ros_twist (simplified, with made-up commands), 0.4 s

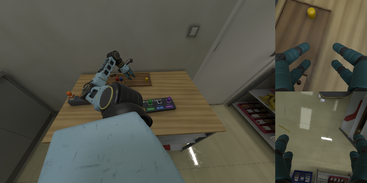R 411 -181 273, 0 0 -100, 0 100 0, 112, tips 19 -66 131, 19 66 131, -19 66 131, -19 -66 131. L 195 698 133, 53 -1 -85, 5 -100 4, 41, tips 19 28 131, 19 -29 131, -19 -29 131, -19 29 131. Base. Head 74 47. Camera 73 78 618, 18 65 -74, 96 -27 0

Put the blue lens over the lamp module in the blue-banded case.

right_twist: {linear: {x: 0.000, y: 0.001, z: 0.000}, angular: {x: 0.00, y: 0.00, z: 0.00}}
right_gripper: {position: 0.112}
right_thumb: {thumb_x: 0.000, thumb_y: 0.000, thumb_z: 0.000}
right_index: {index_x: 0.000, index_y: 0.000, index_z: 0.000}
right_middle: {middle_x: 0.000, middle_y: 0.000, middle_z: 0.000}
right_ring: {ring_x: 0.000, ring_y: 0.000, ring_z: 0.000}
left_twist: {linear: {x: -0.110, y: 0.188, z: -0.062}, angular: {x: 0.02, y: 0.11, z: 0.50}}
left_gripper: {position: 0.041}
left_thumb: {thumb_x: 0.000, thumb_y: 0.000, thumb_z: 0.000}
left_index: {index_x: 0.000, index_y: 0.000, index_z: 0.000}
left_middle: {middle_x: 0.000, middle_y: 0.000, middle_z: 0.000}
left_ring: {ring_x: 0.000, ring_y: 0.000, ring_z: 0.000}
cmd_vel: {linear: {x: 0.000, y: 0.000}, angular: {z: 0.000}}
head: {pan: 0.00, tilt: 0.00}
